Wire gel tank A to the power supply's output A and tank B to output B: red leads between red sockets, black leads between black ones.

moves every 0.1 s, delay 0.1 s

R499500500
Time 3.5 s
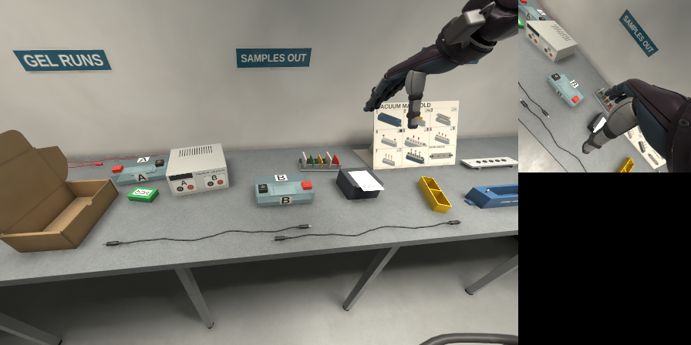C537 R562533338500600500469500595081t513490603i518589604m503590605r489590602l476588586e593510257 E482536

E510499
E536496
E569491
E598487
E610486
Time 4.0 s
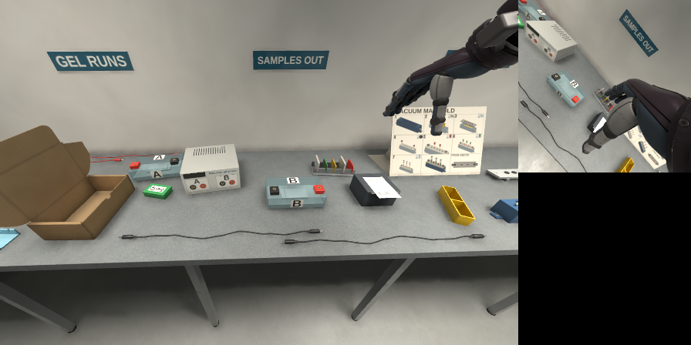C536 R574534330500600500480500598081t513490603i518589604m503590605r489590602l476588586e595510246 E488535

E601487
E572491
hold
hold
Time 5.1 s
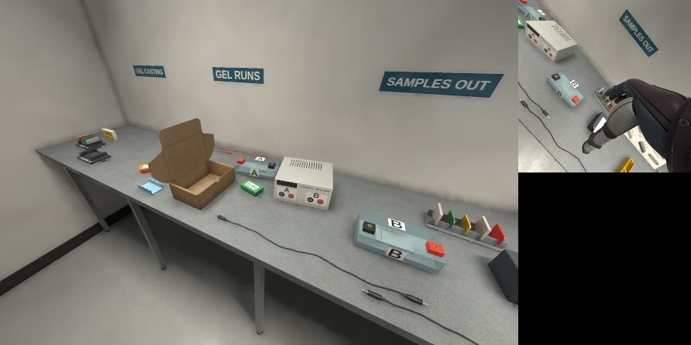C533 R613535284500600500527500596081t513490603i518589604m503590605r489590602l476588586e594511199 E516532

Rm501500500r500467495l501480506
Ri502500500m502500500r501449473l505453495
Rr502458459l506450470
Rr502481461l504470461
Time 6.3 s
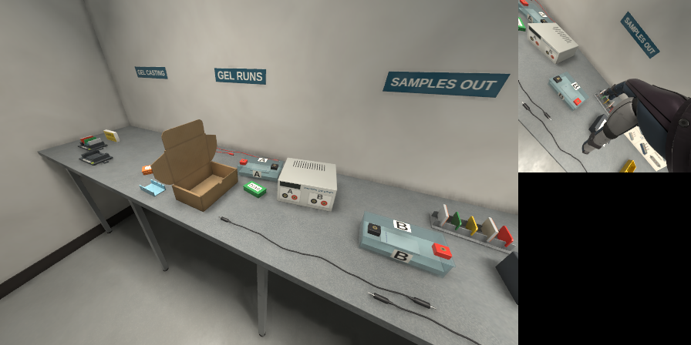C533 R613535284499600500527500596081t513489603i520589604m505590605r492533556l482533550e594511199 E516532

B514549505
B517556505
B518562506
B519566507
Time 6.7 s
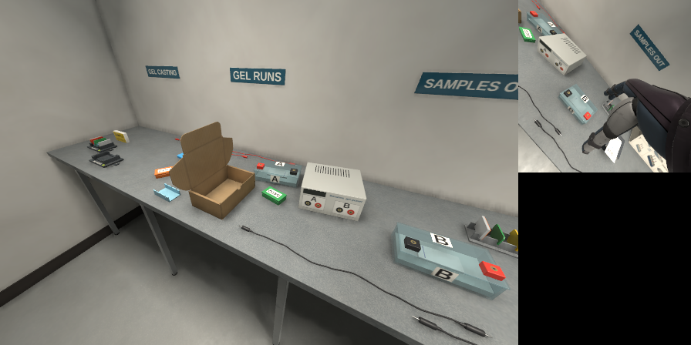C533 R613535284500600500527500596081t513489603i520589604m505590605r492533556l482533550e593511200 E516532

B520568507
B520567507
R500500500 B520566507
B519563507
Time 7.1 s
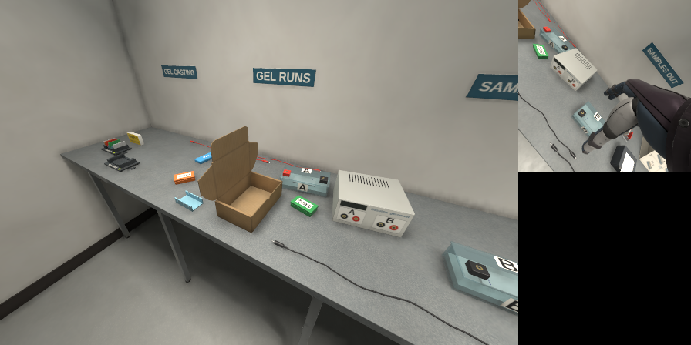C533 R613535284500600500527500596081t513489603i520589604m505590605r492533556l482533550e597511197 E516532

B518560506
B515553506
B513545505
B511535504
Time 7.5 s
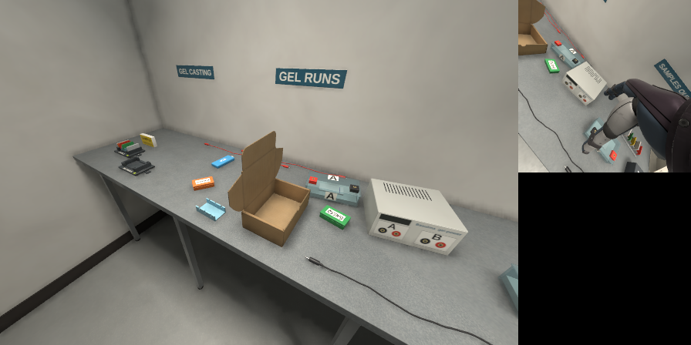C533 R613535284500600500527500596081t513489603i520589604m505590605r492533556l482533550e596511197 E516532

B508525502
B505515501
B502508501
B502507501
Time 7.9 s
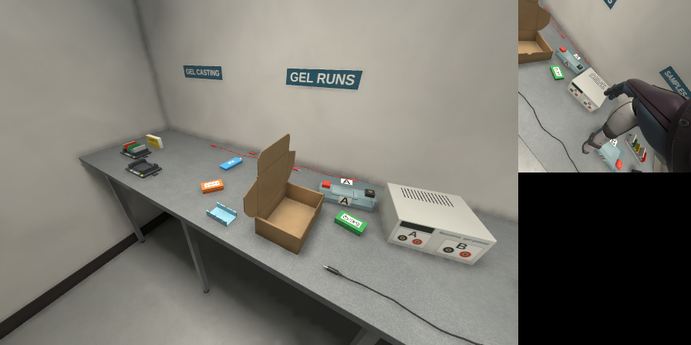C533 R614535284500600500527500596081t513489603i520589604m505590605r492533556l482533550e595511199 E516532

B505515502
B510526503
B514537504
B517546505
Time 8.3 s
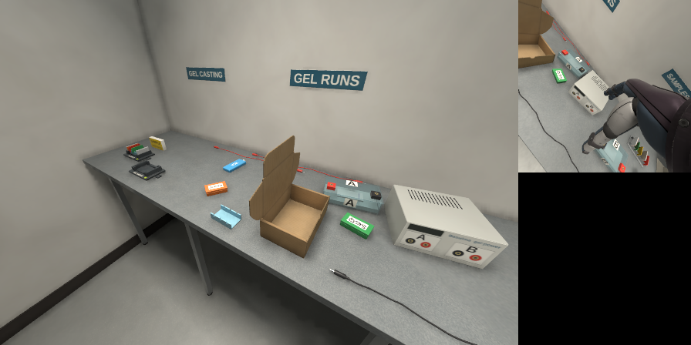C533 R613535284499600500527500596081t513489603i520589604m505590605r492533556l482533550e594511199 E516532

B520553506
B522557506
B524563507
B525566507
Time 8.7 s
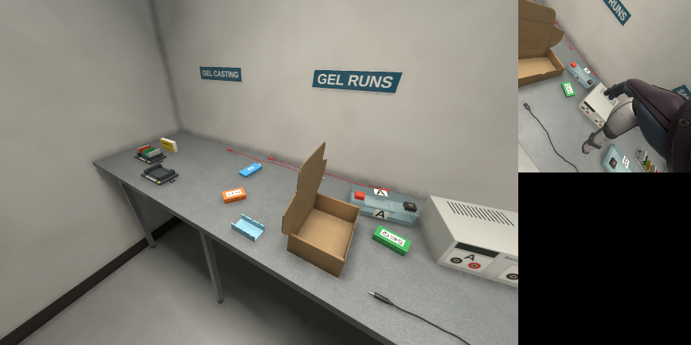C533 R613535284500600500527500596081t513489603i520589604m505590605r492533556l482533550e596511197 E516532

B525567507
B524566507
B523564507
B522561507
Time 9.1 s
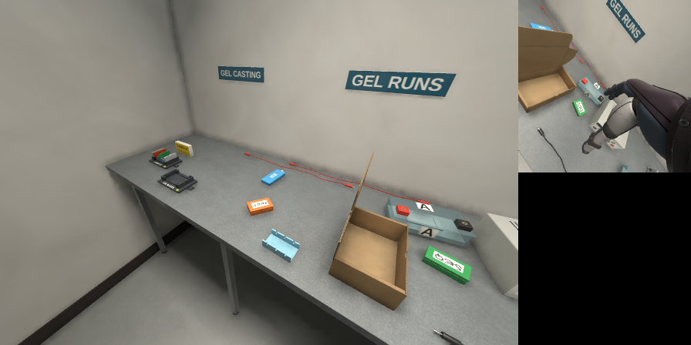C533 R613535284500600500527500596081t513489603i520589604m505590605r492533556l482533550e594511199 E516532

B521555506
B519549505
B515540504
B511531504
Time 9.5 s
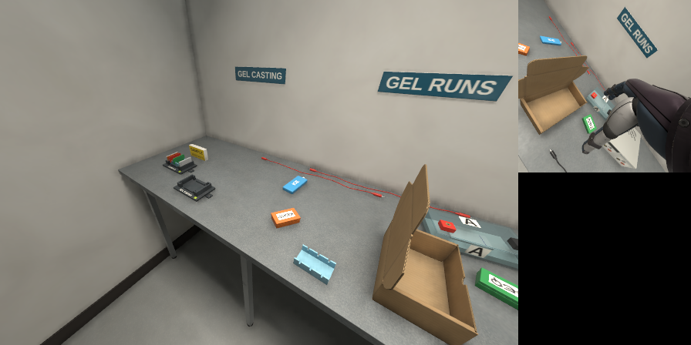C533 R613535284500600500527500596081t513489603i520589604m505590605r492533556l482533550e594511199 E516532

B508521503
B505511501
hold
hold
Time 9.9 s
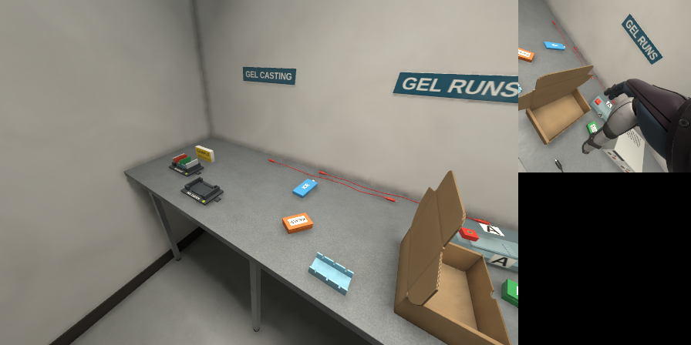C533 R614535284500600500527500596081t513489603i520589604m505590605r492533556l482533550e595511199 E516532

hold
hold
hold
hold
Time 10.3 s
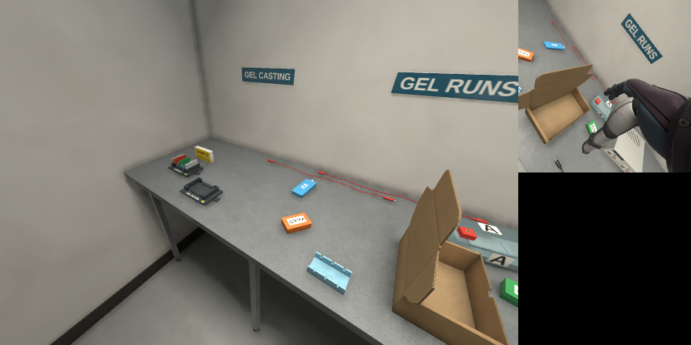C533 R613535284500600500527500596081t513489603i520589604m505590605r492533556l482533550e593511199 E516532

hold
hold
E498501
E483503
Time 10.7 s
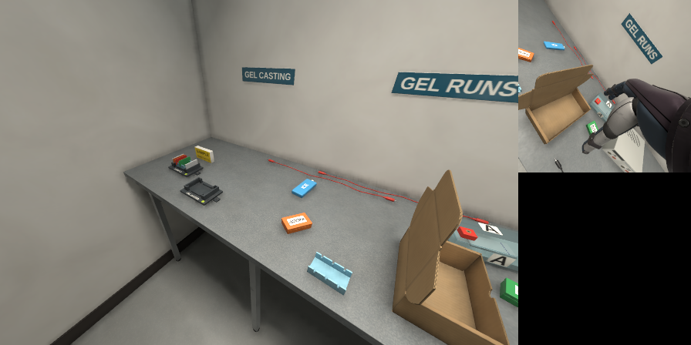C533 R613535284500600500527500596081t513489603i520589604m505590605r492533556l482533550e593511199 E516532

E456506
E422511
E389515
E364519
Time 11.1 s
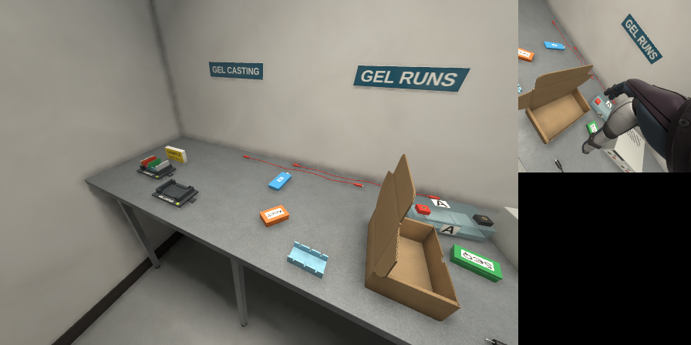C534 R600534305500600500508500600081t513489603i520589604m505590605r492533556l482533550e597511218 E504534

E349521
E346521
E354520
E374517
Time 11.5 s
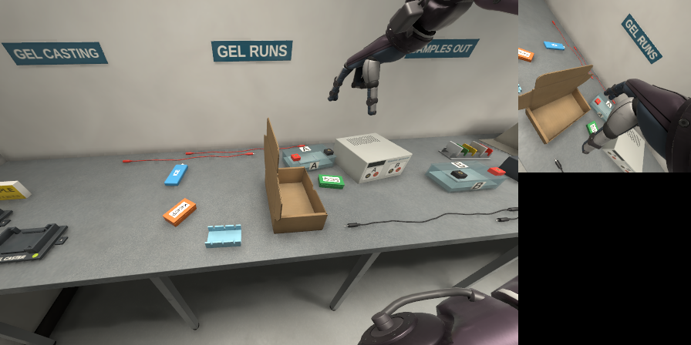C539 R537533349500600500450500586081t513489603i520589604m505590605r492533556l482533550e584509277 E469538

E404513
E440508
hold
hold
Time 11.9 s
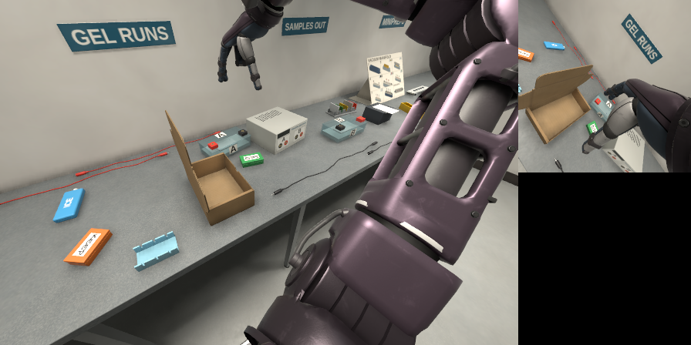C542 R487531355500600500420500560081t513489603i520589604m505590605r492533556l482533550e558507306 E447541

hold
hold
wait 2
R503510500500501500500t500504501i500495501m500495500
R508522501500503500500t500512501i500485501m500488500
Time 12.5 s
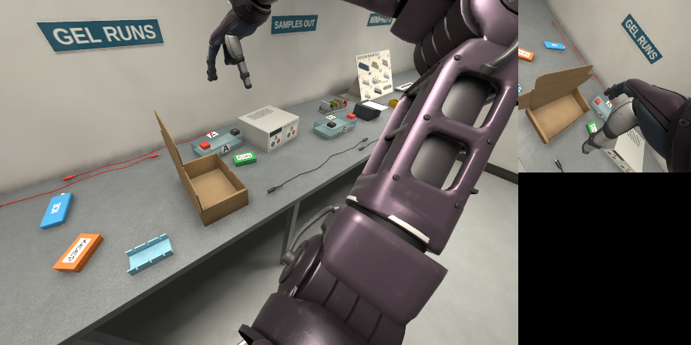C543 R484531354500600500419500558081t513490603i520589604m505589605r492533556l482533550e556507308 E445542

R515539503500506500500t500512501m500488500
R519548505500507500500t500512500i500489500m500488500e523521499
R521555505500508500500t500511500i500489500m500488500e523521497
R522556505500508499500t500512500i500489500m500488500e521518495
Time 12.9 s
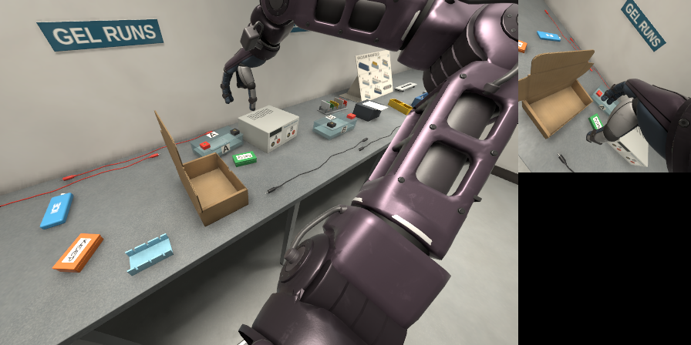C543 R489546356499600500423500564056t513504605i520572606m505574605r492533556l482533550e563513308 E445542

R521556505500508499500t500508500i500494500e518515494
R522556505500508499500t500511499i500496499m500495499r500500499e514511493
R521556505501508500500t500502500i500497500m500496500
R522556505501508500500t500501500i500499500m500499500
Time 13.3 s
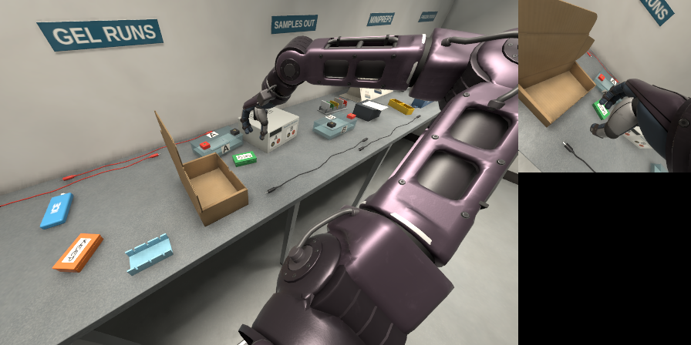C543 R497565358500600499429500571036t513515604i520563605m505564605r492533556l482533550e570519306 E445542

R522557506500508500500t501515497i499491499m500492498r500501499l500500499
R522557506500508499500t500501500i500499500m500499500r500501500l501500500
R520557505500508499500t501511498i500494499m500494499r500500499l501500499
R518555504500507499500t499494501i501504500m500502501r500500501l500500501
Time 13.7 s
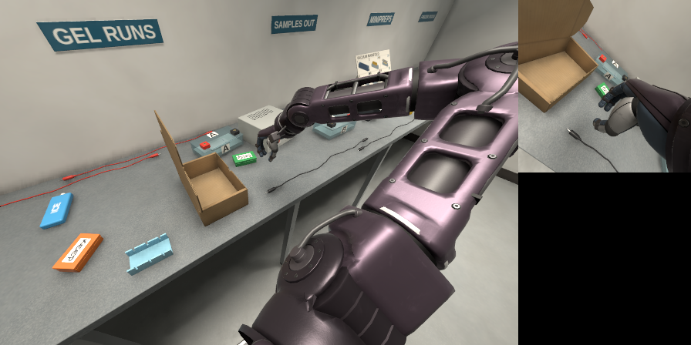C543 R506589361500600500438500579023t513523604i519558605m505559604r492534555l482533549e572521305 E445542

R512551503500505500500m500502501
R506545502i500504501
R502535500
R500525499
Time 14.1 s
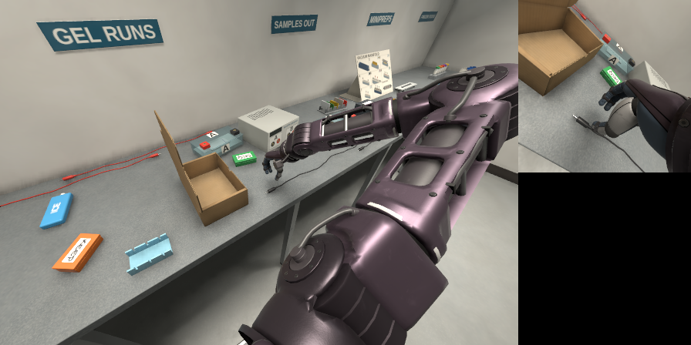C543 R511606362499600500443500582029t512519604i520561605m505560605r492534556l482533550e572528309 E445542

R499513499
hold
R499501500
hold
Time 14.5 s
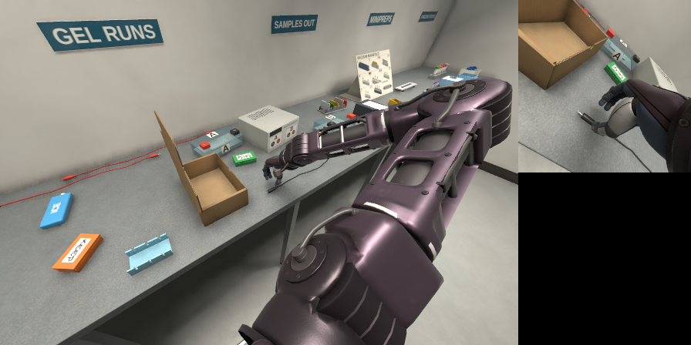C543 R511613362500600500443500582030t512518604i520561606m505561605r492534556l482533550e572533312 E445542

hold
R500506499
R500513499
R500517500
R499518500
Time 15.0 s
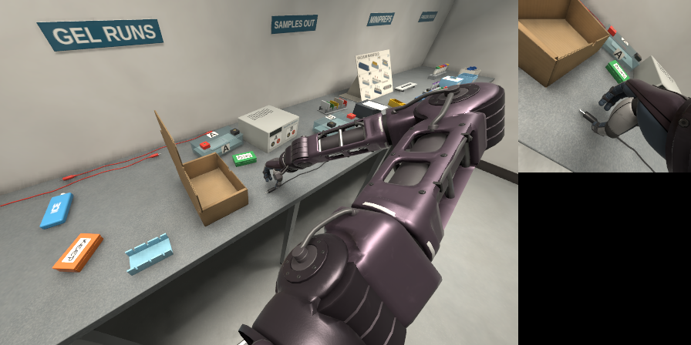C543 R511616362500600500443500582030t512518604i520561606m505561605r492534556l482533550e572534313 E445542

R499518500
R499516499
R500511499
hold
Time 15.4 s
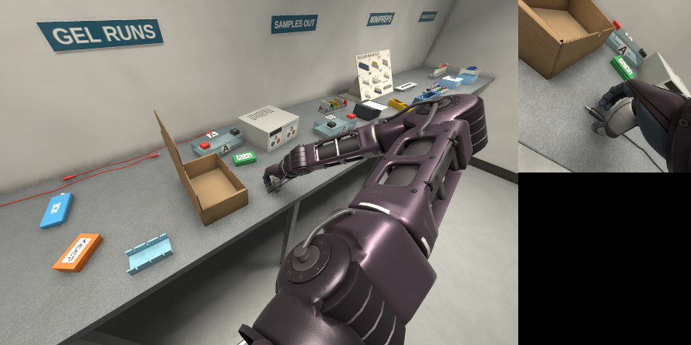C543 R511622362500600500443500582030t512518604i520561606m505561605r492534556l482533550e572539315 E445542

hold
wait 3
Rt500505500i500494500m500495500
hold
Rt500505500i500494500m500495500
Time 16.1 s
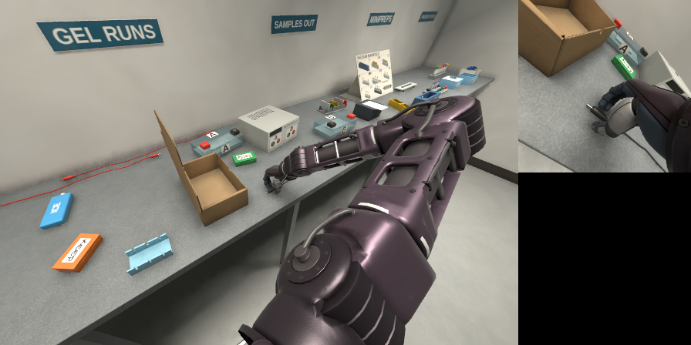C543 R511623362500600500443500582028t512519604i520560606m505559605r492534556l482533550e572540315 E445542

Rt500504500i500494500m500495500
Rt500503500i500494500m500495500
Rt500503500i500493500m500494500
Rt500504500i500493500m500494500
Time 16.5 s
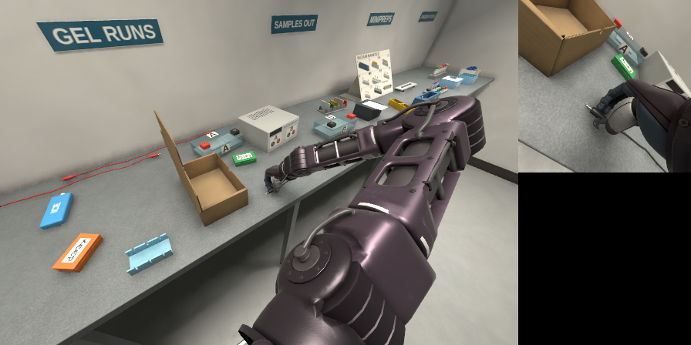C543 R511623362500600500443500582013t512525604i520551606m505552606r492534556l482533550e572540315 E445542

Rt500504500i500493499m500494499
Rt500504500i500494499m500494499
Rt500501500i500498499m500496500
Rt501506498i499497499m500499499r500500499
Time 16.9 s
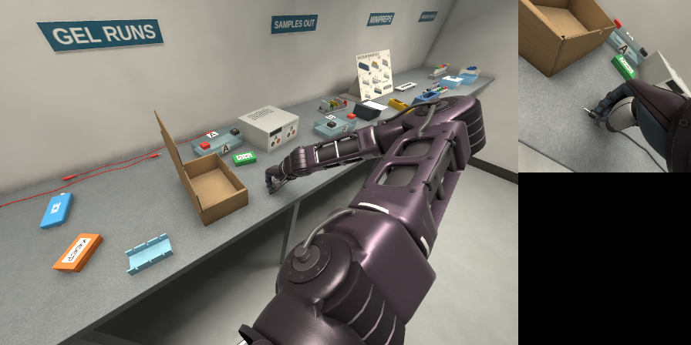C543 R511623362500600500443500582005t512527605i520545606m505546605r492534556l482533550e572540315 E445542

Rt501509497i499497499m500499499r500500498l501500498
Rr500500497
Ri499495498m500496498l501500498
Rr500500498l500500498
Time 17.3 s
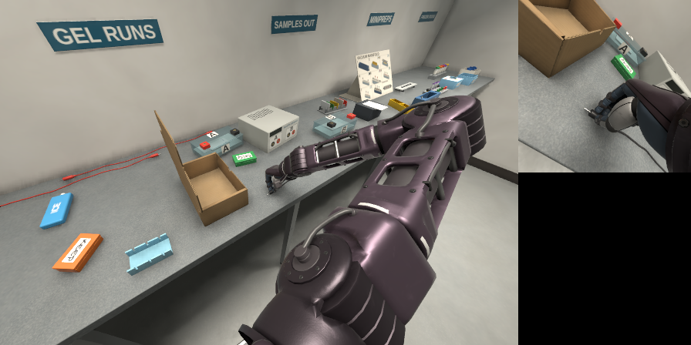C543 R511623362500600500443500582002t513530604i520544606m505546605r492534553l482533548e572540315 E445542

Rr500500498
hold
hold
Rr500501499l500501499
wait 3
R499495499
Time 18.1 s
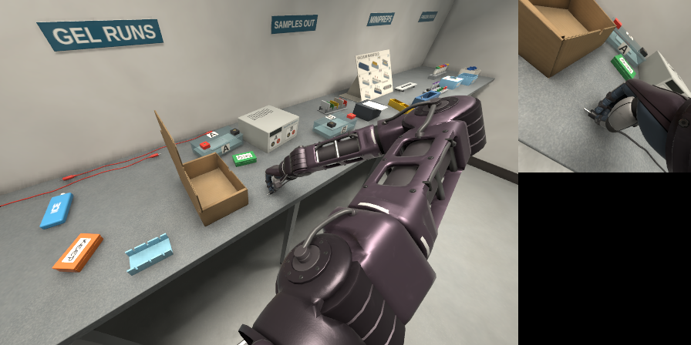C543 R511623362500600500443500582001t513530604i520543605m506545605r492535551l482534546e572540315 E445542

R499486499
R499473500
R499460499t501504499i499497500r500500499l500500499
R498451499t500500502i500501501m500499502r500499505l500499504
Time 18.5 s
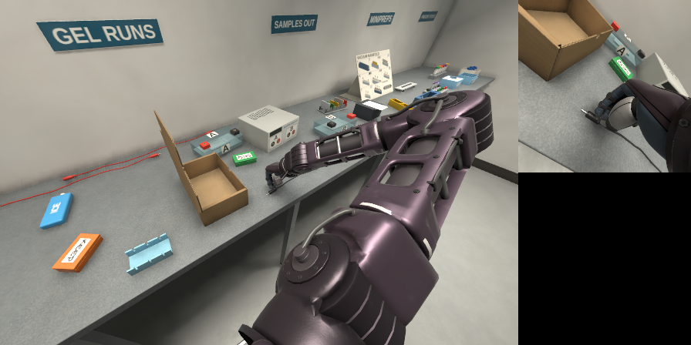C543 R511620362500600500443500582000t513533603i520541604m505542604r492535551l482534546e572536313 E445542

R498446499500500499500t500500502e498463481
R498456499t500502501e497471485
R499474499t500503499i500500499m500499499
Rt501507497i500498499m499497498r500500499l501500500
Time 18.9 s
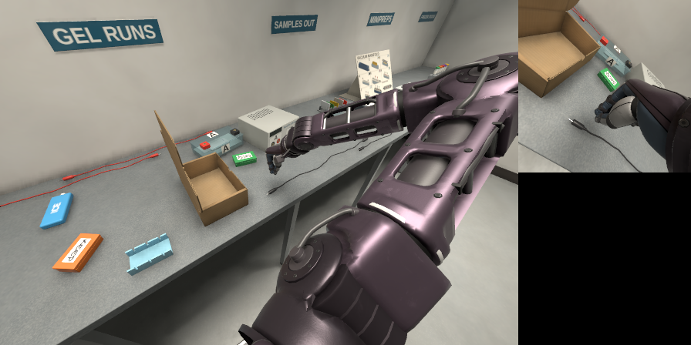C543 R511600362501600500443500582000t512533605i519540605m505542606r492534555l482533550e572524307 E445542

R499500500t501505498i500499500m500498499r500500498l501501498
Rm500498499r500500497l501500498
R499500499t501505499
R499508499500499500500t501503499i500502500m500501499
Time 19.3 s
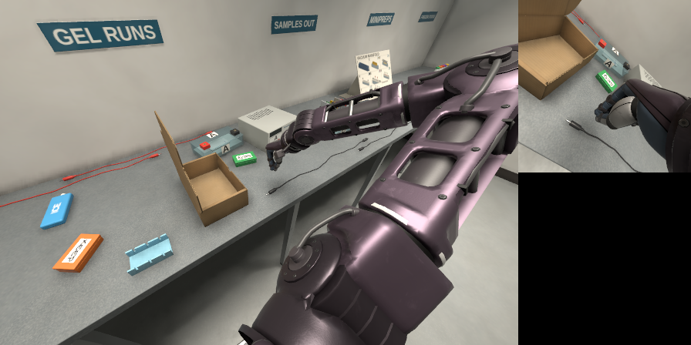C543 R511598362501600500443500582000t512533604i520540605m505541605r492534553l483533548e571523306 E445542

R500523499500497500500t500494500i502509501m500509501r500500501l500500501
R500535499500495500500t500486500i501517501m500516501r500500502
R500540499500494501500t500485500i501518501m500517500
R500531499i500514499m500511500r500500502l500500501
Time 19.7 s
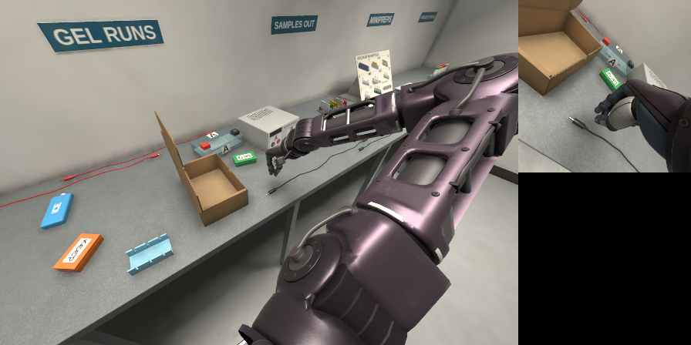C543 R511605362501600500440500580008t512528604i521547607m506550605r492534554l482533548e572526309 E445542

R500517499500498500500i499507499l500500501
Rl500500501
hold
hold
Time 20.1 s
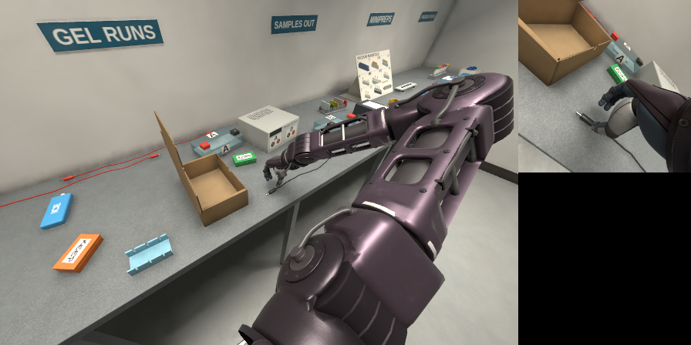C543 R512613362500600500437500578030t512518604i520560606m506560605r492534555l482533550e572531312 E445542

hold
R499507499
R499515499
R499520499
R499520499
